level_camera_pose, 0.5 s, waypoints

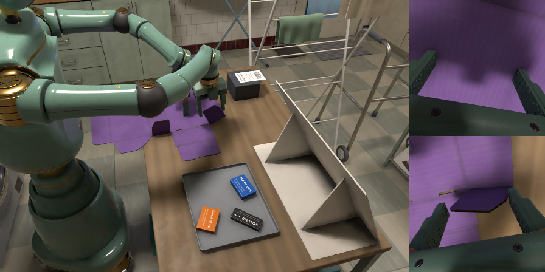R 24 656 854, 8 100 3, 95 -8 32, 77. L -92 711 958, 0 100 0, 30 0 -95, 100. Base. Camera 726, 0 68 74, 100 0 0
R506664464508600503595492532077 L477678490500600500530500405100 B500500500

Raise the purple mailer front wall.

R495658460483598494593518532074 L477680490500600501530501405100
